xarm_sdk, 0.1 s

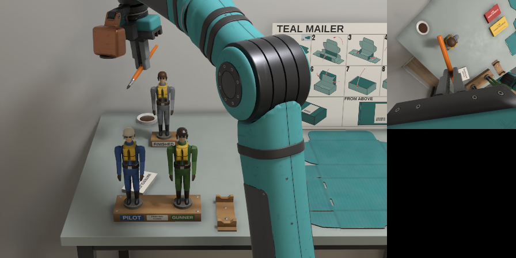R 741 -180 250, -6 -8 -99, -91 -40 9, 10. Base. Camera -282 534 718, 67 -58 -46, -65 -76 0
arm.set_servo_cartesian([741.2, -179.7, 249.9, 175.0, -3.1, -66.1])
arm.set_gripper_position(74)
base.move(0.0, 0.0, 0.0)

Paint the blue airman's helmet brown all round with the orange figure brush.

arm.set_servo_cartesian([704.6, -120.1, 253.6, 176.0, 1.0, -47.1])
arm.set_gripper_position(0)
